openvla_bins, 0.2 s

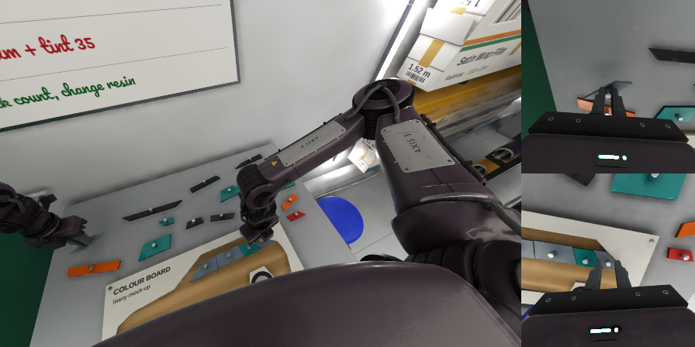R -3 208 588, 0 61 79, 78 -50 38, 23. L -579 223 580, 0 61 80, 93 -29 22, 11. Base. Camera 646, 0 -61 -79

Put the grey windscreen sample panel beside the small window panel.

118 113 134 128 130 131 54 156 126 113 128 127 127 0 128 128 128
